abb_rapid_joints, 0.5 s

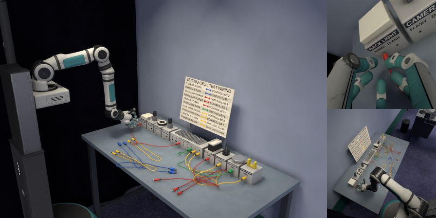R joints 11 71 107 157 57 7, 661 -32 885, 84 18 -52, -53 1 -85, 31, tips 0 -23 147, 22 -7 146, 14 20 147, -14 19 147, -22 -7 146. Torso joints 878. Base. Camera -486 -1811 1748, 59 73 -34, 78 -63 0
MoveAbsJ [11.1,71.5,106.9,156.6,57.3,7.4], vmax, fine, tool0;
g_MoveTo 31.1;
Set_thumb [0.0,-23.4,146.7];
Set_index [21.8,-7.4,146.3];
Set_middle [14.3,19.6,147.1];
Set_ring [-13.7,18.5,146.8];
Set_little [-22.1,-7.4,146.5];
Set_torso [877.8];
Set_base [0.0,0.0,0.0];

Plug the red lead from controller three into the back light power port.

MoveAbsJ [11.6,74.2,105.4,155.7,62.5,0.5], vmax, fine, tool0;
g_MoveTo 31.2;
Set_thumb [0.0,-22.9,147.0];
Set_index [21.9,-7.5,146.3];
Set_middle [14.3,19.4,147.1];
Set_ring [-13.8,18.6,146.8];
Set_little [-21.5,-7.1,147.0];
Set_base [0.2,0.0,0.0];
